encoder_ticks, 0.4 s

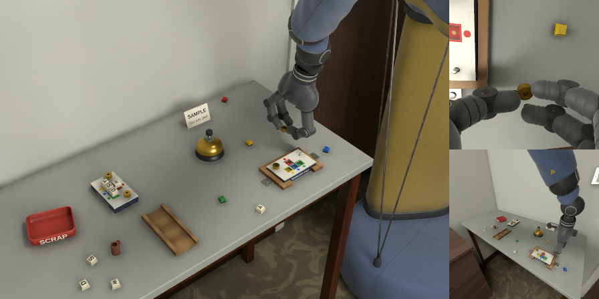R joints 107 29 138 141 24 -29 -87, 175 -566 45, -16 -13 -98, -80 -56 21, 5, tips 0 -15 159, 15 17 160, -15 8 159. Torso joints 786. Camera 1293 -825 919, -77 7 -64, 9 100 0
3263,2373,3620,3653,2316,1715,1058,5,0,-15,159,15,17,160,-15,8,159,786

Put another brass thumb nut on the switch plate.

3266,2314,3640,3644,2301,1746,699,0,0,-13,158,15,12,158,-15,8,159,785
